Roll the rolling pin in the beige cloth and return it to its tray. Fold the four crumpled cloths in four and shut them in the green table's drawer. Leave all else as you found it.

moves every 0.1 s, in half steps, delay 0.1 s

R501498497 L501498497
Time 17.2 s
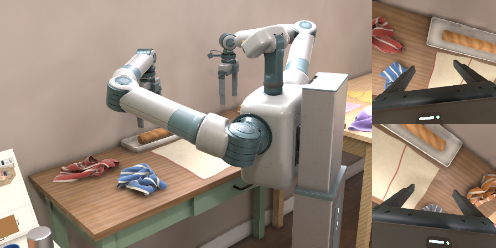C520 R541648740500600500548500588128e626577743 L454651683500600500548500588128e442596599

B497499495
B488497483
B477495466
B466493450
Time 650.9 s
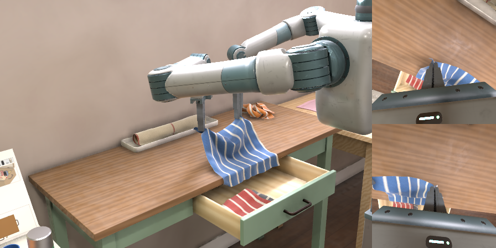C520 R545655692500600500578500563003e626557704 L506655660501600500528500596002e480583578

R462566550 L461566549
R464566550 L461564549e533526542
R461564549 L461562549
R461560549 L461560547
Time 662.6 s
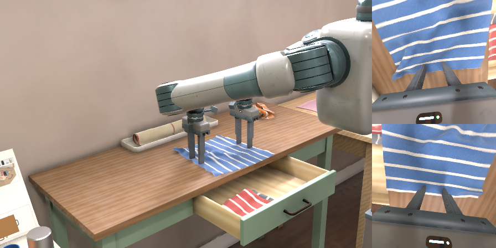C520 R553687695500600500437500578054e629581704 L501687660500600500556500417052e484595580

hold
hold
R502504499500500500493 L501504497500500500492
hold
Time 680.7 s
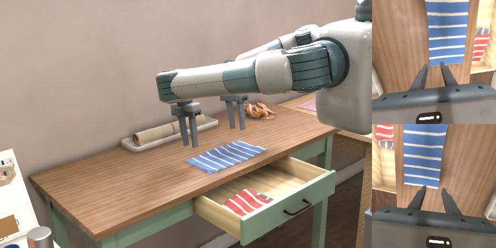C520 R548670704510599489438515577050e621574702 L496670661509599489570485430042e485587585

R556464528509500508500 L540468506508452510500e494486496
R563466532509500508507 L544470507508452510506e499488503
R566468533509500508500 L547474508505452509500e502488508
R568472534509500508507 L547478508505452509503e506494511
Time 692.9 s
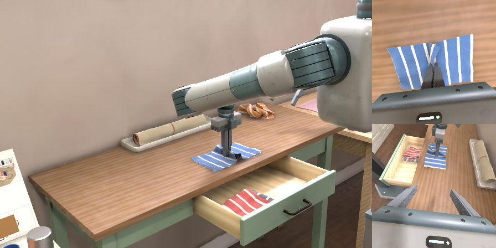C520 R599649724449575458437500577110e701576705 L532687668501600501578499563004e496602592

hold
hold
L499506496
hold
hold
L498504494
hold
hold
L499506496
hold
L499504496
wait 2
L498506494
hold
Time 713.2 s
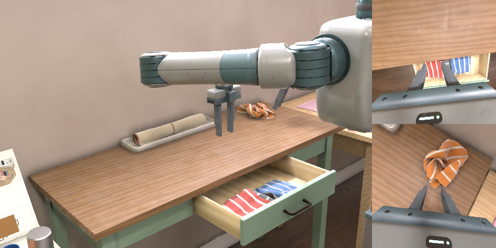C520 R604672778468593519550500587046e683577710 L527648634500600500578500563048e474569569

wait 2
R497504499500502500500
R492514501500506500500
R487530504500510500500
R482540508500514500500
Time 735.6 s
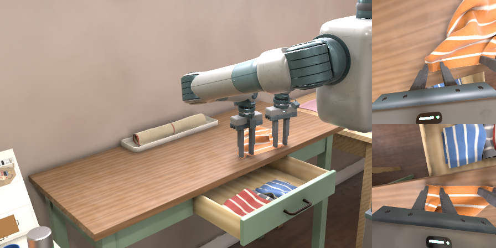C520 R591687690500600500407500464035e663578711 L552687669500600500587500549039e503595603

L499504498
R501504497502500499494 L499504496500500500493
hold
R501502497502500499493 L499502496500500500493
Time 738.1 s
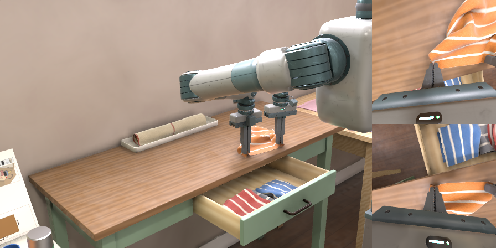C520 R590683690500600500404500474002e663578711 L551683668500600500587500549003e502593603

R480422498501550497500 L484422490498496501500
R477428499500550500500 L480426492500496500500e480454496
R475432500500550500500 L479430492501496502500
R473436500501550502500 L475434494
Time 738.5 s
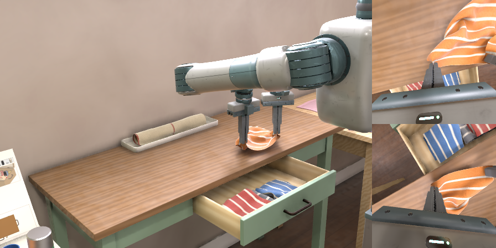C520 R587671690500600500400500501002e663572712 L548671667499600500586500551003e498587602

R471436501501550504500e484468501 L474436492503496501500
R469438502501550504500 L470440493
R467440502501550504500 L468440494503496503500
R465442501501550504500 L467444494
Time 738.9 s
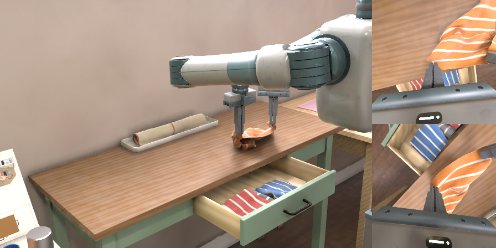C520 R582661691499600501404499528002e661568712 L544661667498600502585500553003e494579599

R465444501503552503500 L467446494503498503500
R465446503503552503500 L464446493503498503500
R465446503503552503500 L465446495
R465448503501550504500 L465446495503496501500
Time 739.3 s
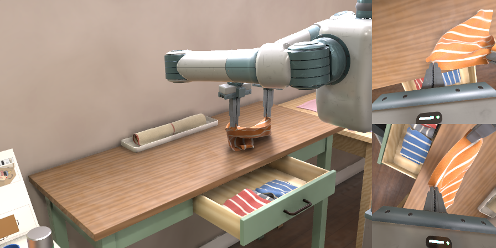C520 R576652692497600502416496554002e658564712 L539652666497600503584501554003e491574597

R465448503501550504500 L465446495503496501500
R463446504501550504500 L465448495503496501500
R464446506501550504500e467472496 L463446497503496503500e484464482
R463446504501550504500 L463446497503496503500
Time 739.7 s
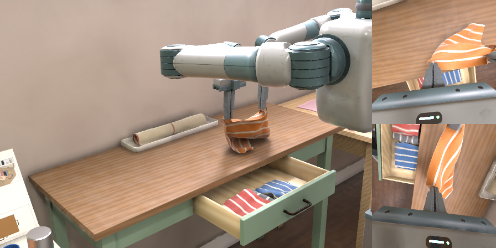C520 R571644693496600504435494575002e655560712 L533644666496600505583501555003e488569593

R464444506502550506500 L463446497505496503500
R464444506500550506500 L463444497505496503500
R464444506501550508500 L463444497505496503500
R462442506501550508500 L464442499506496504500
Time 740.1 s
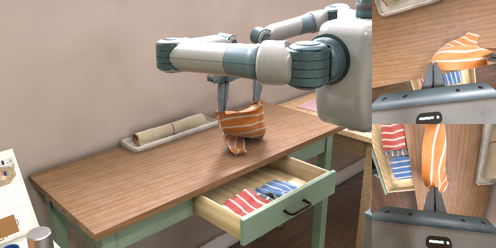C520 R565635694494600505458493591002e651556711 L527635666494600507582501557003e485563590

R463442508501550508500 L465442501506496504500
R463444508501550508500 L463444502505494503500
R463444508501550508500e472472492 L461444502503494503500
R463446508501550508500e470472491 L461446502503494503500
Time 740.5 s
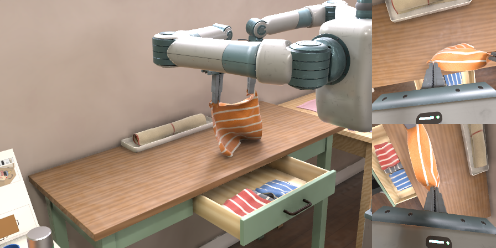C520 R559626695492599508485491599002e647552710 L521626666492599510581501559003e483558587

R463446508501550508500e472470490 L461448502505496503500
R463450510501550508500 L461450502506496504500
R463452510501550508500 L461452502506496504500e492474484
R463456510501550508500 L463456504506496504500e497472490
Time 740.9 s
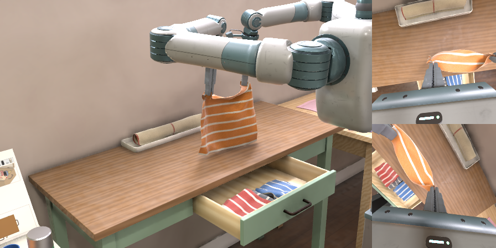C520 R552618697490599510513491599002e643547709 L514618667490599512579501561003e481554584

R463460510501550508500 L462458506505496503500
R463464510499550509500 L462464506503496503500
R463466510499550509500 L460466507
R463468510497550509500 L462468506503498503500
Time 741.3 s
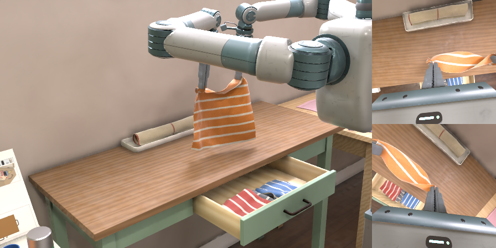C520 R546612699489599513541493591002e638543707 L508612668488598514578501563003e481550582

R463470510497550511500 L463470508
R463472510497548511500 L463474508505500503500
R463476510497548511500e464488487 L463476510
R470480510499542509500 L467480509
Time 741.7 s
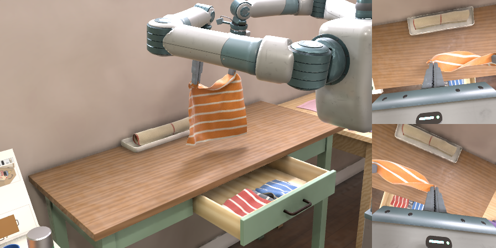C520 R540608701487598514564497577002e634541705 L502608670487598515578501563003e480548580

R477486507498534507500 L475484506503500501500
R487490504 L484490503
hold
hold
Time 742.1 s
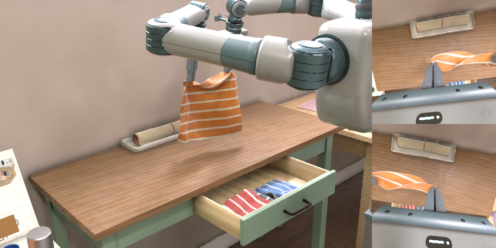C520 R536606702486598516577501564002e630540704 L497606671487598516578500563003e480547579

hold
hold
hold
R501498497500502500500
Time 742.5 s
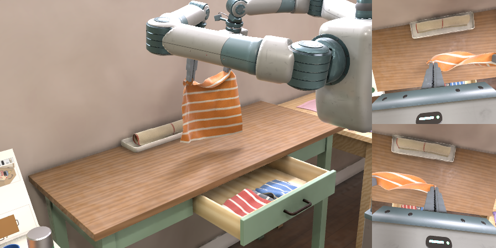C520 R536605702486598516577501564002e630539704 L497606671486598516578500563003e480547579

R504498499 L504498499
hold
hold
hold
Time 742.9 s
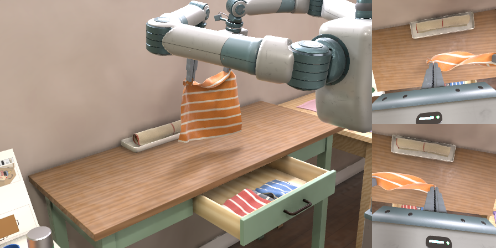C520 R536605702486598516577501563002e630539704 L497606671487598516578500563003e480547579

hold
R501498497
hold
hold
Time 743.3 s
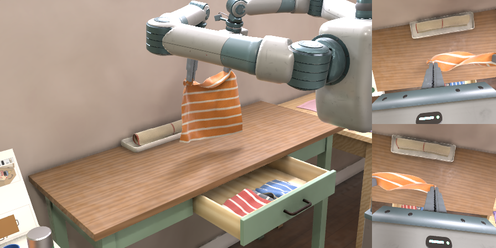C520 R536605703486598516577501563002e630539704 L497606671486598516578500563003e480547579

hold
R515498482499500498500 L515498482497500499500
R530498463497500497500 L531498465
R551500437494500496500 L552498439494500496500
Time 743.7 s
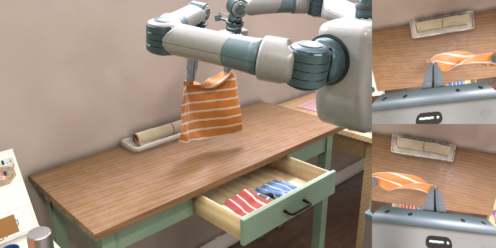C520 R537606702487598516577500563002e630539704 L498606670487598516578500563003e480547579

R567500417494500494500 L568500419494500494500e487494473
R576502406491500492500 L577502407491500492500e486494471
R580504402491500492500 L580504402491500492500
R579506407491500492500e525492505 L576506404489500493500
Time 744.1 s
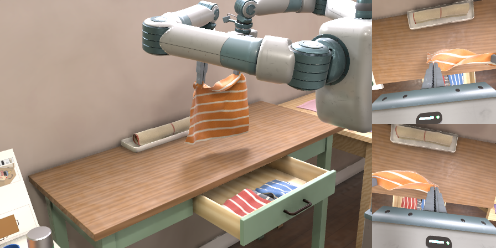C520 R547606689489599513577500563002e635539705 L508606658489599513578500563003e477546574

R577508407491500490500 L574508406489500493500
R575512408491502490500 L575512408489498493500
R576516404491502490500 L578516405491500492500
R579522400491500492500 L580524402491500492500
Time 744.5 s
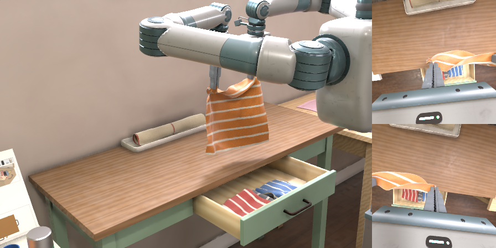C520 R559608675494599508578500563002e639537706 L520607644493599508578501563003e475546570

R581530400489500493500 L581530400491500490500
R574538406489500493500e506514504 L574538406491500490500
R566544419489500493500e499518503 L566542417489500493500
R548548440491500492500e496526506 L548548440491500492500
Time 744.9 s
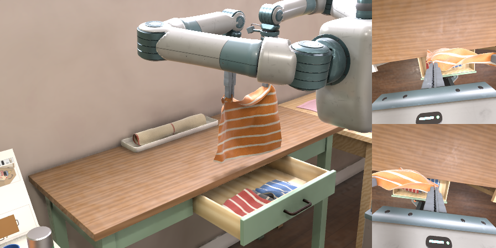C520 R571613659497600504578500563002e641539707 L533612628497600504578500563003e474548567

R530550463 L530550463492500494500
R508554491494500496500 L506554494
R488556514 L488556514
R473550534 L473550534e499532504
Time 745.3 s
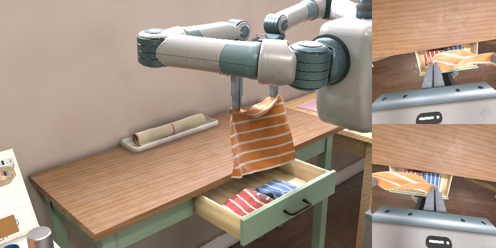C520 R576621654500600500577500563002e640543707 L537621623500600500578500563003e473553568

R463540548 L462540546e502522506
R455530557 L457530556
R453526562 L452526560
R451524562 L451524562
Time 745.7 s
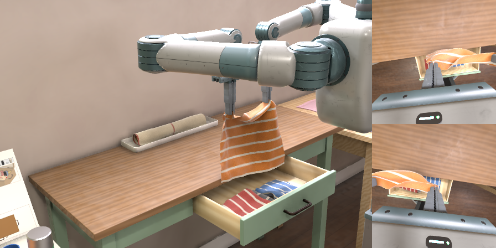C520 R569628662501600499577500563002e639549708 L531628631500600499578500563003e474558569

R451528562 L450528560
R454536559e478522497 L452536560
R455542557 L455542557
R457548554 L457548554
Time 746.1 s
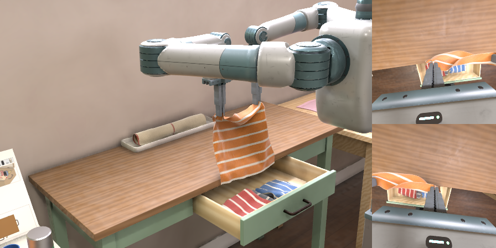C520 R561633672501600499577500563002e637553708 L523633641500600499578500563003e474561571

R458554552 L460554551
R460558551 L460558551
R460560551 L459560549
R462562550 L459562549
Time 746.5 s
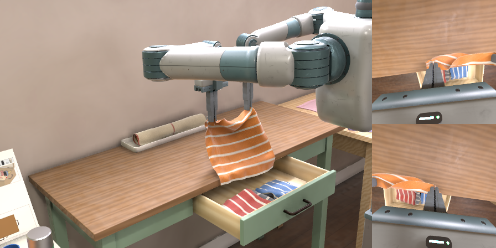C520 R554642680501600499577500563002e634558707 L516642649500600499578500563003e476566574

R462562550 L459562549
R461562549 L460560551
R459560549 L460560551
R459560549 L462560550
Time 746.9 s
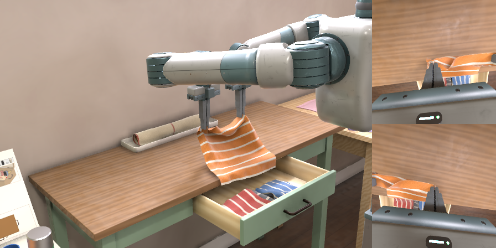C520 R548652689501600499577500563002e629565706 L509652658500600499578500563003e479572578

R459562549e460536481 L461562549
R461562549e458538480 L461562549e530534539
R462562550 L461560549e533534542
R462558550 L461558549e536530547
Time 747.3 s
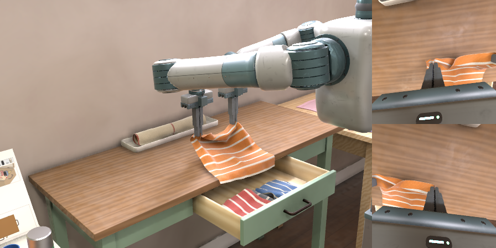C520 R541663697501600499577500563002e623571703 L503663666500600499578500563003e482578584

R461558549 L461558549
R463554548 L461554549
R461550547 L461550549
R463546548 L461546549
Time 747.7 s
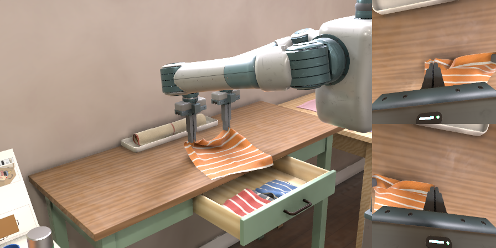C520 R534672705501600499577500563002e616578699 L496672674500600499578500563003e488583591

R463544548 L463542548
R462540546 L462540546
R464536545 L464536545
R468528538 L468530538
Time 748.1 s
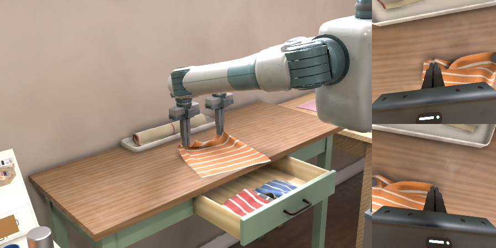C520 R528680713501600499577500563002e607585692 L489679682501600499578500563003e496588599

R478522528 L478522528
R489512516 L487510517
L496502506
R502498499503500501500
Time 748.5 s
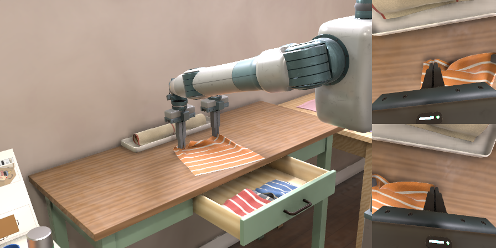C520 R524683718501600499577500563002e598589684 L485683687500600500578500563003e506591607

hold
hold
hold
hold
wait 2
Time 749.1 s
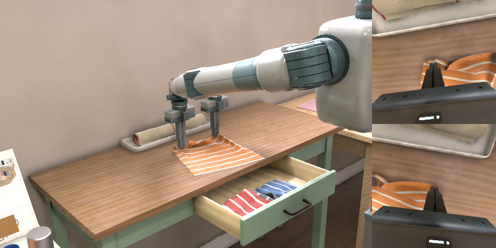C520 R524684718500600500577500563002e598590684 L485683687500600500578500563003e506591607

R504494494 L504496494
hold
L504496492
R505496496
hold
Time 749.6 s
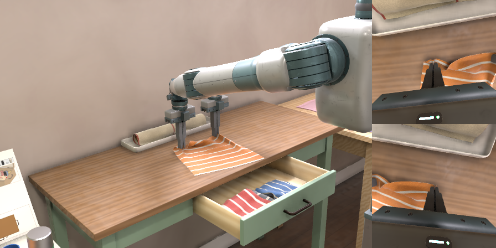C520 R524683718500600500577500563002e598589684 L485683687500600500578500563003e506591607

L503496497
hold
R505496496500500500510 L503496497500500500510
hold
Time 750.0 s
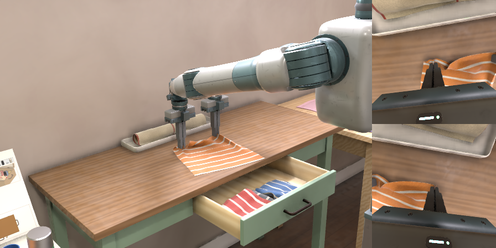C520 R524683718500600500577500563002e598589684 L485683687500600500578500563003e506591607

R503496495500502500524 L503496495500498500523
L503494497
R503494495501502502513 L503494497502498499534
R503494495 L501492496
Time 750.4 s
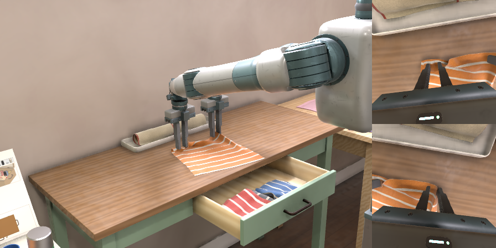C520 R524683718500600500578500563039e598589684 L485683687500600500577500563038e506591607

R503488497501500502503 L503488495502500499503
R503478497 L503478495
R505464496 L504464494
R506448494 L502448493
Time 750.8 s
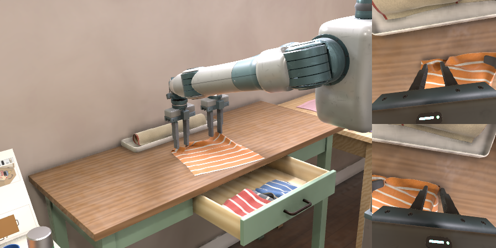C520 R524681718500600500578500563042e599589685 L485681687500600500577499563042e504591606

R506444494500498500504 L504442492500502500504
R508448491500492500500e504468511 L506448494500508500500e487470500
R508458493500484500500 L508460491500518500500
R508468493500472500500 L506468492500528500500
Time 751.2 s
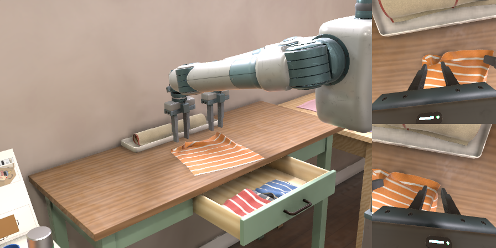C520 R524674717500600500577500564046e602584689 L486673686500600500579500562046e500586603

R510476492500462500500 L507476489500538500500
R511478490500456500500 L506478487500542500500
R513480489500454500500 L508480485500544500503
R515480487500454500500 L509480482500546500500
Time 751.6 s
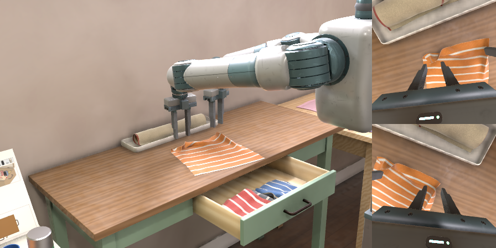C520 R525670716499600500562500578046e605580692 L486670685500600500589500545046e497583602

R517482486500454500503 L510482480500546500500
R519482487500456500500 L510482478500546500500
R520484485500456500500 L510484478500546500500
R522484484500456500500e516488511 L511484475500546500500e485490486
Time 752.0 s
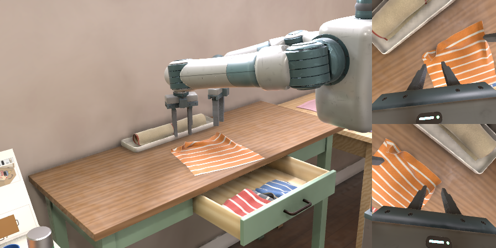C520 R528667714499600500540500592049e608578694 L488667682500600501598500520049e494582598

R524486484500454500500 L510486473498544501500e487488487
R523486482500454500500 L513486470500544500500
R527488481499454498500 L513486470500544500503
R529488480499454498500 L512488467500546500500
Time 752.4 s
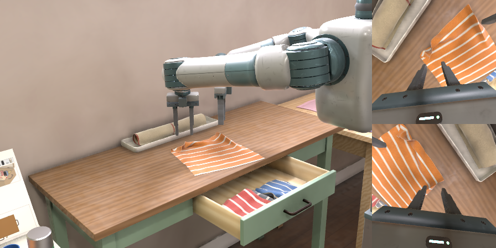C520 R531665712499600500516500599049e613576697 L489665678500600500600500495050e490580595

R530488477500456500503 L514490466500546500500
R533488479500456500500 L513490464500546500500
R532490477500456500500 L517490463500546500500
R535490478500454500500 L517490461498544501500
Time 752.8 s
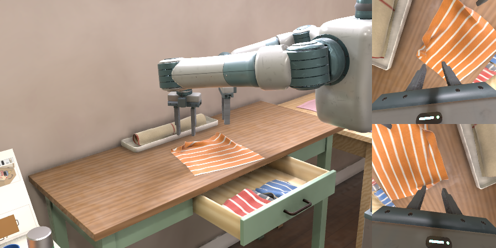C520 R536664709500600500491500600052e618575700 L491664673500600501595500470052e486579590

R536492476500454500500e525492513 L518492458497544499500
R538492475500454500500e530492513 L515494457497544499500
R539494472498454501500e525492513 L517494456499546498500
R541496472497456499500 L519494454500546500500
